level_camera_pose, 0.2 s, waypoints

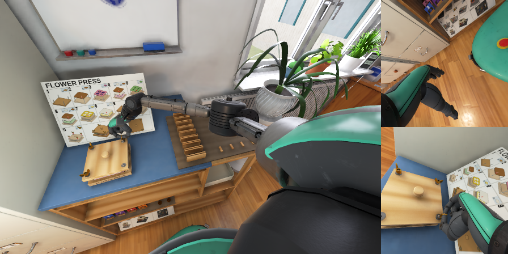R -296 494 402, -1 99 -10, -99 1 13, 0, tips 18 38 105, 19 52 107, 6 44 70, -10 40 62, -21 40 56. L -328 911 -265, 2 92 -39, 52 -34 -78, 96, tips 15 12 123, 21 -106 124, 4 -106 125, -13 -107 122, -28 -104 102. Base. Head -33 43. Camera 1368, 2 72 70, 100 -3 0
R426624350499599490401501513000t500500500i500500500m500500500r500500500l500500500 L418728184502592461552466422096t500500500i500500500m500500500r500500500l500500500 B500500500 E500500

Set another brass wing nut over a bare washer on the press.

R426623351499599490401501513000t501505498i501494497m500500497r500500498l500500499
